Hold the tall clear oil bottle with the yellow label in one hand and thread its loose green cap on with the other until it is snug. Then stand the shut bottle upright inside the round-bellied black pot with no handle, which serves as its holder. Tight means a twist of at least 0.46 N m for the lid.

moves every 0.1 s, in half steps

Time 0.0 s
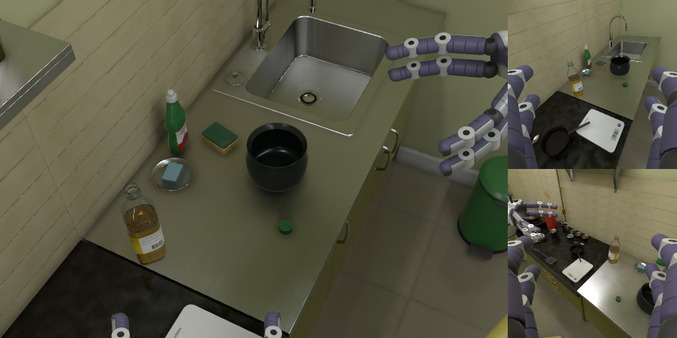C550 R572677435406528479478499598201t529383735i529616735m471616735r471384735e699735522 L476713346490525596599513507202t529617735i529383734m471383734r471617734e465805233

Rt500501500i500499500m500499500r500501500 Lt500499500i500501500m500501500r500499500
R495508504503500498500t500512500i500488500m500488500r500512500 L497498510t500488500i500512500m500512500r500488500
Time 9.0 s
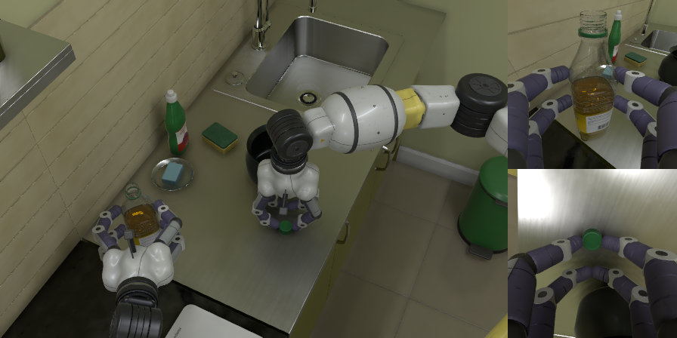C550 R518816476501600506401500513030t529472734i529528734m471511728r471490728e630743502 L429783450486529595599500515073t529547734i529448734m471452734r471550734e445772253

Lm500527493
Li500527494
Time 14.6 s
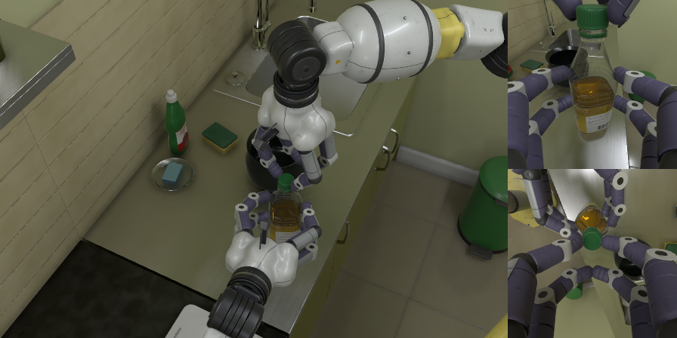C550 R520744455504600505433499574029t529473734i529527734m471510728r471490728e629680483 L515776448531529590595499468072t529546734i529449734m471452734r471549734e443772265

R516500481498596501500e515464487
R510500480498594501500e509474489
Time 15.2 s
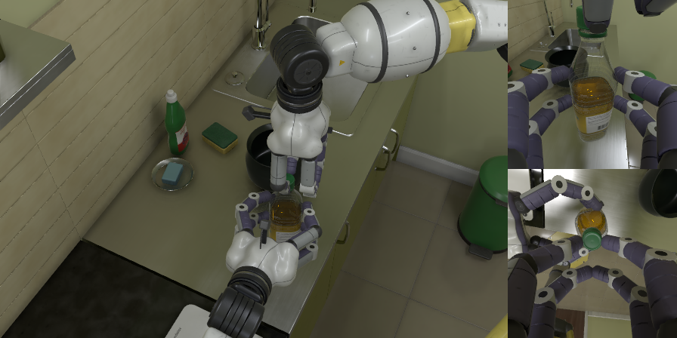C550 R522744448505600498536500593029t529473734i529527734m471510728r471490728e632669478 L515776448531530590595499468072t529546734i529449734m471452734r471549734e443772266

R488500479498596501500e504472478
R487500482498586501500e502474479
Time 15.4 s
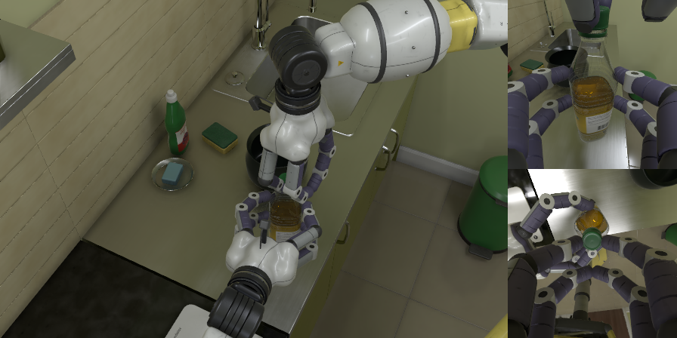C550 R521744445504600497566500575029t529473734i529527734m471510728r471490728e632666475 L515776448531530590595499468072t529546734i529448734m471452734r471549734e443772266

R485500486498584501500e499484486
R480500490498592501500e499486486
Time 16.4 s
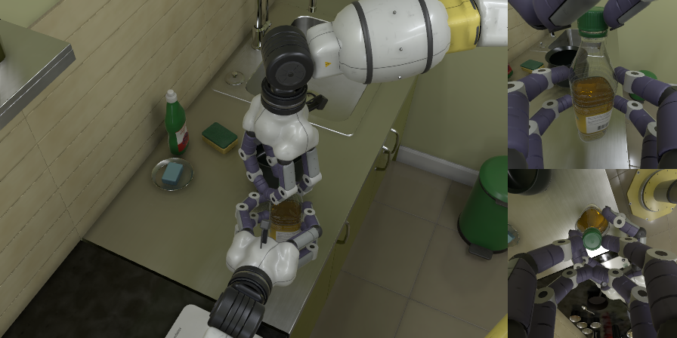C550 R509744446496600497556500417029t529473734i529527734m471510728r471490728e630652457 L515776448531530590595500468072t529546734i529449734m471452734r471549734e443772266

R492500516501572502500
R496500515501562502500
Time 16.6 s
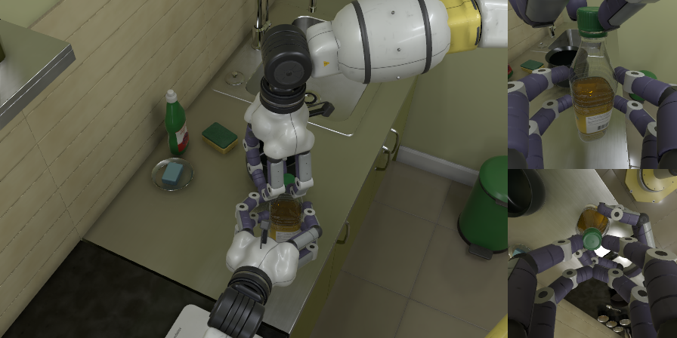C550 R508744448495600498533500406029t529473734i529528734m471510728r471490728e630650454 L515776448531530590595500468072t529546734i529449734m471452734r471549734e443772266

R498500514501554502500
R498500511501548502500
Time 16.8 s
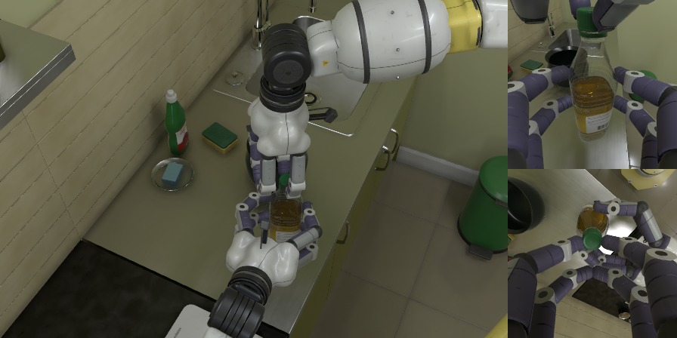C550 R508744449494600499514500401029t529473734i529527734m471510728r471490728e630649452 L515776448531530590594500467072t529546734i529449734m471452734r471549734e443772266

R500500510503544500500e502492486 Li500527493m500527492r500474494
R500500510503540500500e502502503
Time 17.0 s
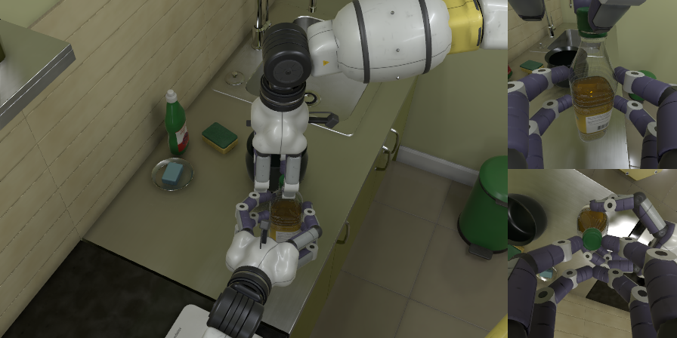C550 R508744450494600500498500400028t528473734i529527734m471510728r471490728e630648450 L515776448532529590594500467072t529546734i529449734m471452734r471549734e443772266

R500500510501536502500e503504508
R502500506501524502500e502500503
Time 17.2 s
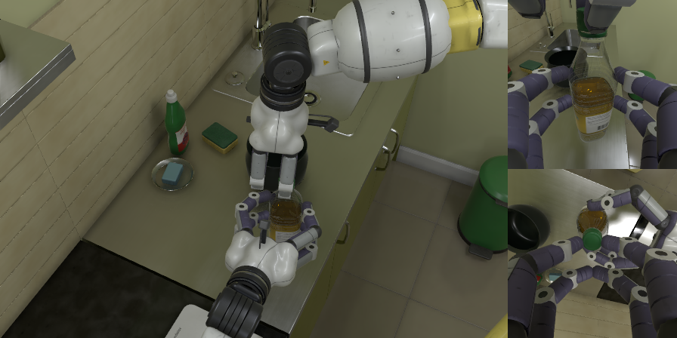C550 R508744452494600501485500401028t528473734i529527734m471510728r471490728e630648452 L515776448532530590594499467072t529546734i529449734m471452734r471549734e443772265

hold
hold
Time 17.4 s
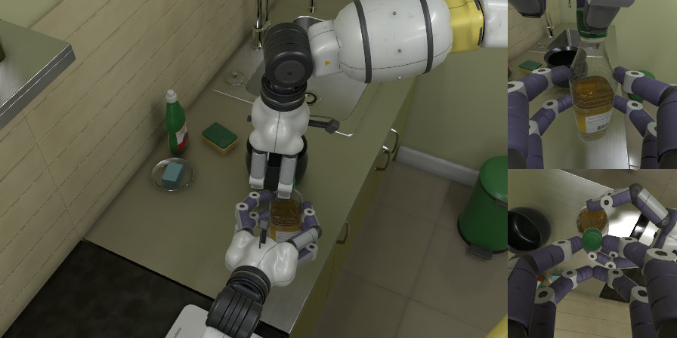C550 R508744451494600502485501401028t528473734i529527734m471510728r471490728e631648452 L515776448532529590594499466072t529546734i529449734m471452734r471549734e443772266

hold
Rt502525490i499463484m500480490r500520490
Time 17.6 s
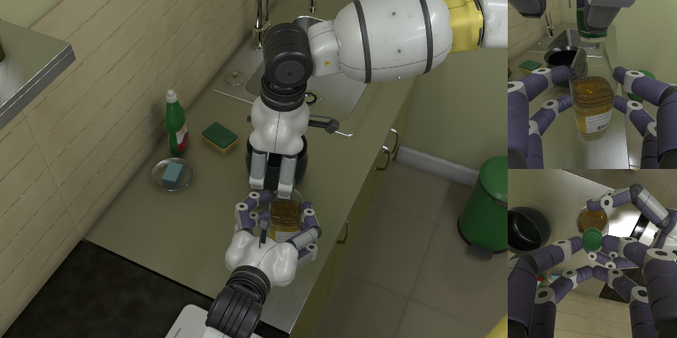C550 R508744451494600502485501401029t528473734i529527734m471510728r471490728e630648452 L515776448532530590594499466072t529546734i529449734m471452734r471549734e443771265

Rt501510497i500485496m500492497r500508497
Rt500499500i500501500m500501500r500499500
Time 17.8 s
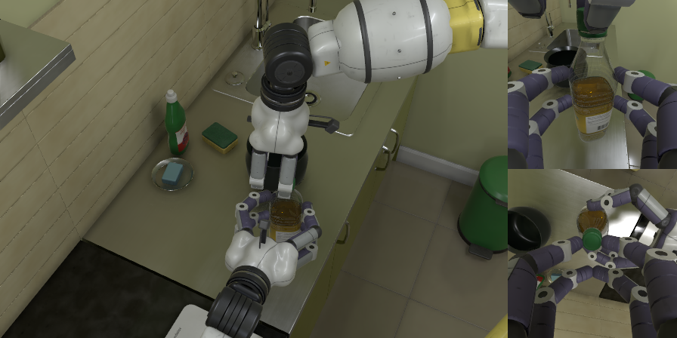C550 R508744451494600502485501401030t528472735i529528734m471510729r471490729e630648452 L515776448532530590594499466072t529546734i529449734m471452734r471549734e443772266

Rt500497500i500503500m500503500r500497500
Rt500496500i500504500m500504500r500496500
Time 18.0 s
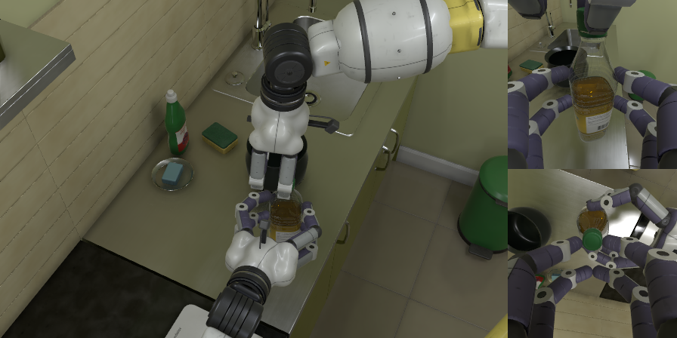C550 R508744452494600502484501401035t528470734i529531734m471512729r471488729e630648452 L515776448532530590594499467072t529546734i529449734m471452734r471549734e443772266

R500500500t501489500i500511500m500518503r500481503
Rt501492500i500512500m500521505r500479505
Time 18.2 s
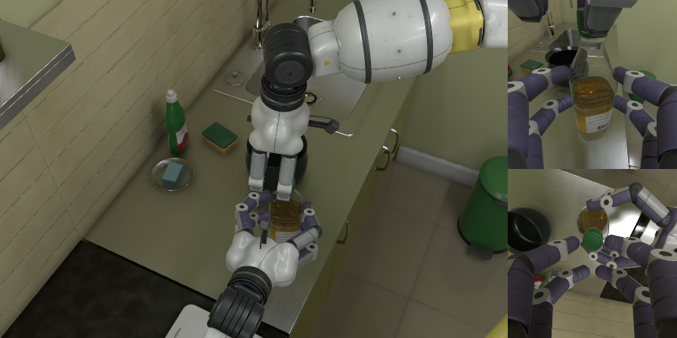C550 R508744452494600502484501401047t528463735i529537734m471522730r471477731e630648452 L515776448531530590595499467072t529546734i529449734m471452734r471549734e443772266

R500500500t501496500i500505500m500518504r500482504
Rt501500500m500511503r500490503
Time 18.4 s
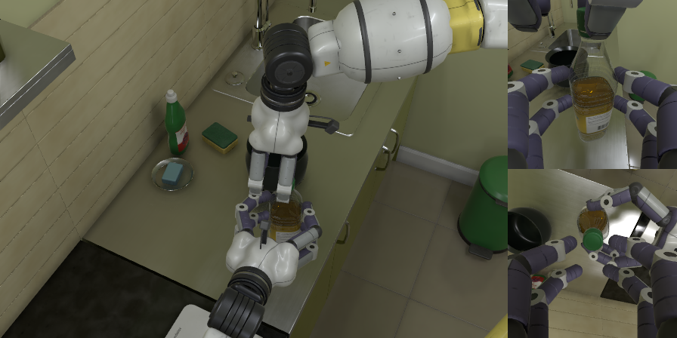C550 R508744452494600502484501401053t529462735i529540734m471533733r471466733e630648452 L515776448531529590595499468072t529546734i529449734m471452734r471549734e443772266

Rr500494501
R500498500m500503501r500497501
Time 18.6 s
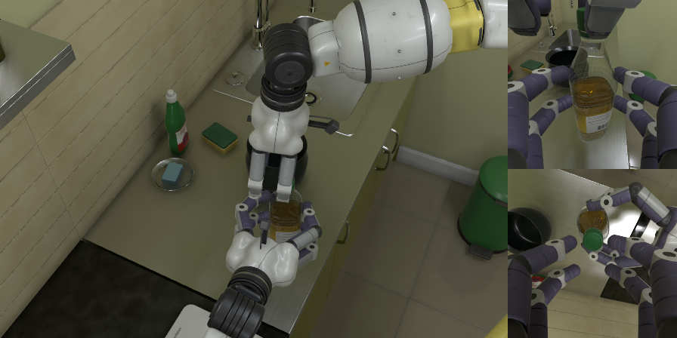C550 R508744452494600502484501401052t529462735i529539734m471537734r471463734e630648452 L515776448531529590595500468072t529546734i529449734m471452734r471549734e443772266

R500486500i500499500
R502468499m500501500
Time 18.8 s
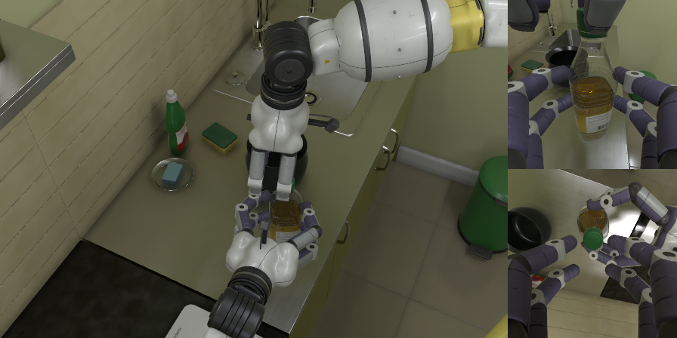C550 R508742452494600502484501401051t529461735i529539734m471537734r471462734e631648451 L515776448531529590595499468072t529546734i529449734m471452734r471549734e443773266

R508440501r500499500
R518420504501498502500
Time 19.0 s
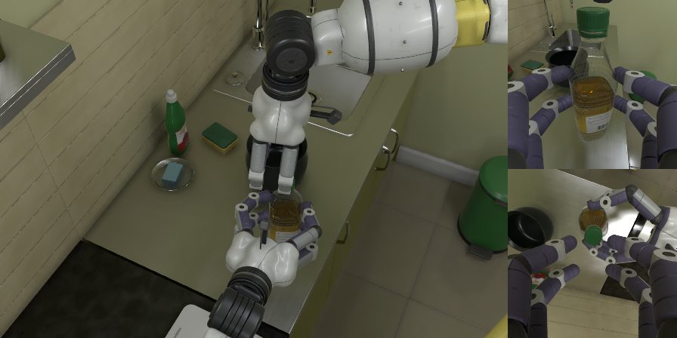C550 R509735452493600502484501401051t529462735i529538734m471538734r471462735e632647451 L515776448531529590595499468072t529546734i529449734m471452734r471549734e443773266

R545420517505492506500
R572436527507488510500
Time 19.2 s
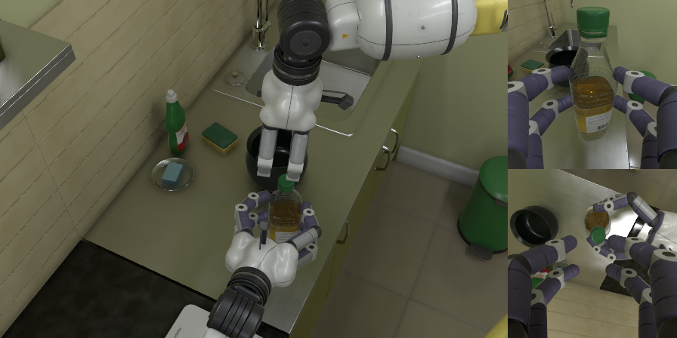C550 R514727454490599504488503401051t529462735i529538734m471538734r471462735e638643451 L515776448531529590595499468072t529546734i529449734m471452734r471549734e443772265

R595458535508486514500e626446527 L502488506
R600472539508486514500 L501478512
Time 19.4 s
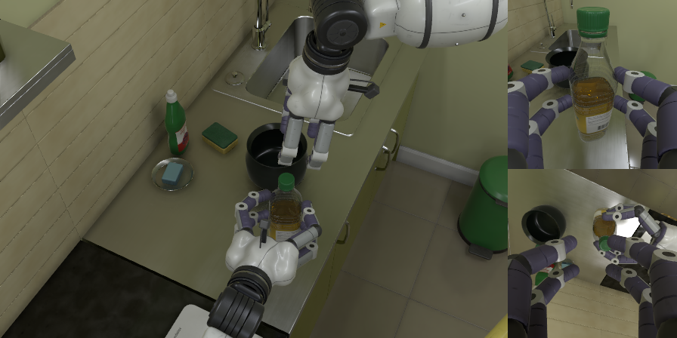C550 R524723458484598507493506400051t529462735i529538734m471538734r471462735e652637454 L515775449531529590595499468072t529546734i529449734m471452734r471549734e443772266

R601478538509484513500 L499460523500498500500
R603478539511484512500 L498442534500496500500
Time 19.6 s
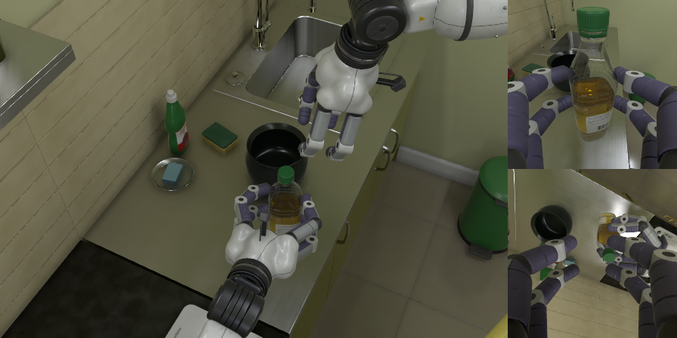C550 R535721463478597511499510401051t529462735i529538734m471538734r471462735e667633457 L514771452530529591595499468072t529546734i529449734m471452734r471549734e442772269

R604476538510486510500 L499424546500496500500
R600478536510486510500 L500416552500496500500
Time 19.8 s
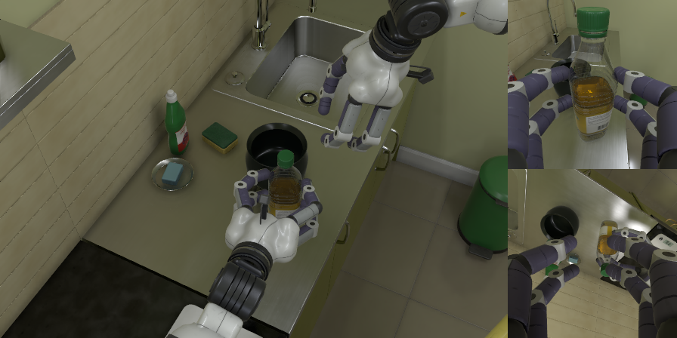C550 R546718467472595513503515401051t529462735i529538734m471538734r471462735e683631461 L515762457530530591595499469072t529546734i529449734m471452734r471549734e442770275

R589484534509486509500e617516541 L496418560500494500500e495468578
R578486530508488507500e598538560 L495424565501494502500
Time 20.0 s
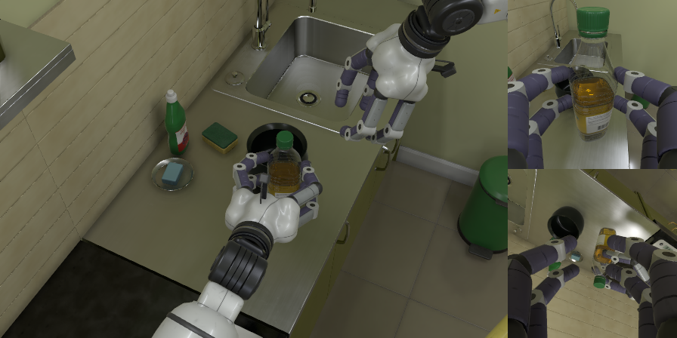C550 R555717470467593515508519402051t529462735i529538734m471538734r471461735e697632465 L514754463528530591596499471072t529546734i529449734m471452734r471549734e441766284

R559490524505492504500e567540558 L496436577501494502500
R536494516503496500500e535530539 L496452587503492500500
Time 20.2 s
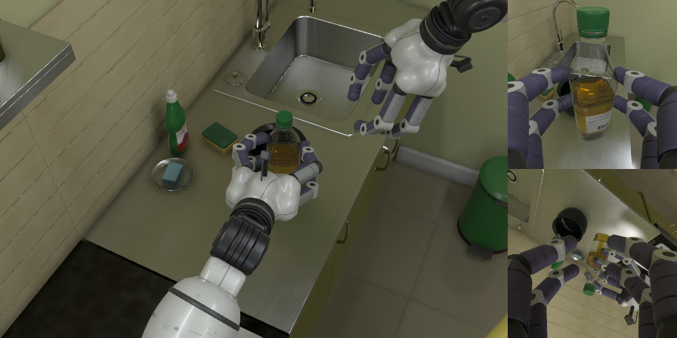C550 R561715473464592517510522403051t529462735i529538734m471538734r471461735e707637471 L514748472526531591596499472072t529546734i529449734m471452734r471549734e441762294

R512498506e509514519 L493470592504490499500
Re494506505 L491486596504490499500
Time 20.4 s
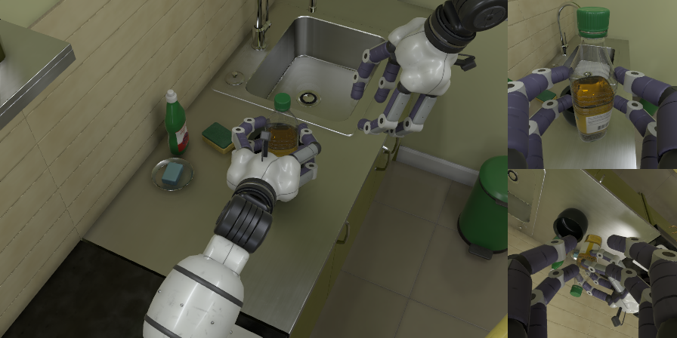C550 R561715473464592517510522403051t529462735i529538734m471538734r471461735e709639473 L513745483524531592597499475072t529546734i529449734m471452734r471549734e443761304

L493494596503490500500
R500500500 L495500595503490500500
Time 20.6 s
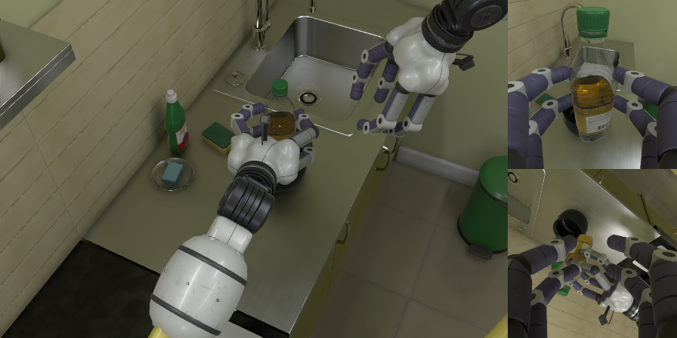C550 R561715473465592517510521403051t529462735i529538734m471538734r471461735e708639473 L512745494521531593598499478072t529546734i529449734m471452734r471549734e445761314

L497502594503490500500
L494504591503490500500
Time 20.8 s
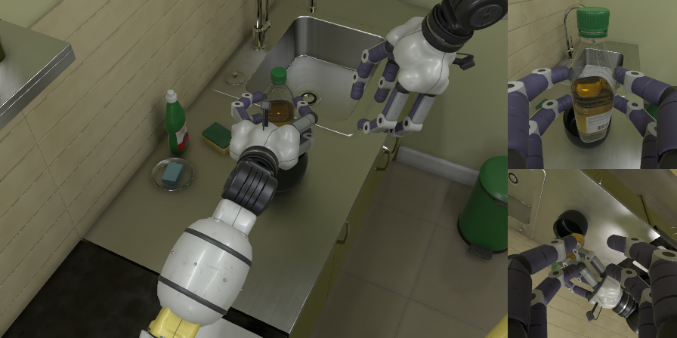C550 R561715473466592517510521403051t529462735i529538734m471538734r471461735e707639473 L512746504519531593598499481072t529546734i529449734m471452734r471549734e448762323

L493500579503492500500
L494500564503492500500
